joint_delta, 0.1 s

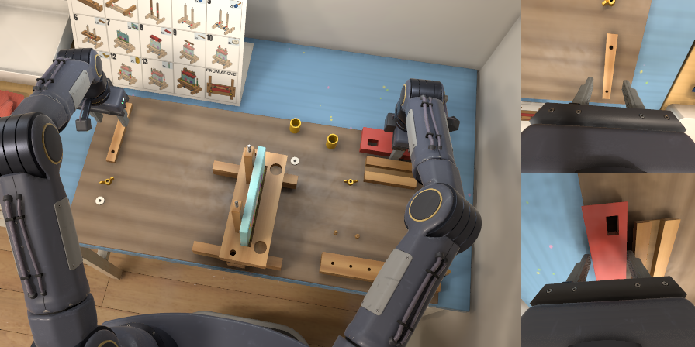R joints 18 74 18 40 -41 67 -87, 659 -310 29, 0 0 -100, -100 -1 0, 65. L joints 7 54 -17 68 -6 54 -13, 578 356 89, 0 0 -100, 0 100 0, 52. Torso joints 549. Base. Camera 110 -91 1166, 34 7 -94, 18 -98 -1

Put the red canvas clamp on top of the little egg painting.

R500501500497500502499460 B500500500
